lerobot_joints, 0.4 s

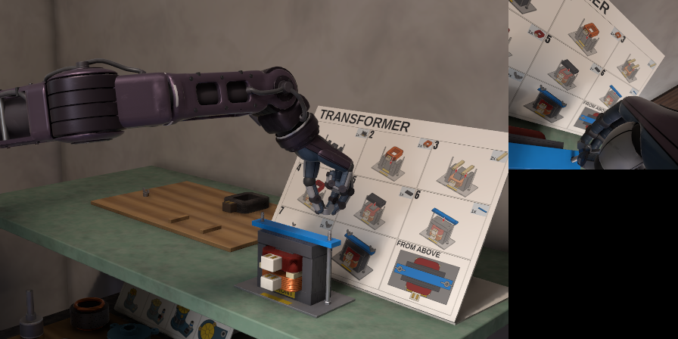R joints 121 66 -123 77 88 -55 26, 564 -442 158, 0 0 -100, 97 -23 0, 6, tips 13 28 104, 20 47 106, 5 47 105, -9 36 47, -18 35 43. Torso joints 580. Base. Camera -73 -1319 454, 49 84 -22, 87 -50 1
{"j1.pos": 121.3, "j2.pos": 66.2, "j3.pos": -122.6, "j4.pos": 77.0, "j5.pos": 87.5, "j6.pos": -54.8, "j7.pos": 25.5, "grip.pos": 8, "thumb_x.pos": 12.7, "thumb_y.pos": 28.3, "thumb_z.pos": 104.3, "index_x.pos": 19.8, "index_y.pos": 46.9, "index_z.pos": 105.5, "middle_x.pos": 5.1, "middle_y.pos": 47.2, "middle_z.pos": 105.3, "ring_x.pos": -8.8, "ring_y.pos": 35.9, "ring_z.pos": 47.3, "little_x.pos": -18.3, "little_y.pos": 35.4, "little_z.pos": 42.8, "t1.pos": 580.3, "forward.pos": 0.0, "left.pos": 0.0, "turn_left.pos": 0.0}

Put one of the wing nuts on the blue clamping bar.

{"j1.pos": 119.3, "j2.pos": 66.4, "j3.pos": -122.8, "j4.pos": 76.0, "j5.pos": 86.4, "j6.pos": -53.3, "j7.pos": 27.1, "grip.pos": 0, "thumb_x.pos": 13.6, "thumb_y.pos": 40.7, "thumb_z.pos": 100.4, "index_x.pos": 18.4, "index_y.pos": 40.5, "index_z.pos": 103.3, "middle_x.pos": 4.8, "middle_y.pos": 41.2, "middle_z.pos": 102.4, "ring_x.pos": -9.0, "ring_y.pos": 36.0, "ring_z.pos": 47.3, "little_x.pos": -17.8, "little_y.pos": 34.6, "little_z.pos": 43.4, "t1.pos": 580.3, "forward.pos": 0.0, "left.pos": 0.0, "turn_left.pos": 0.0}
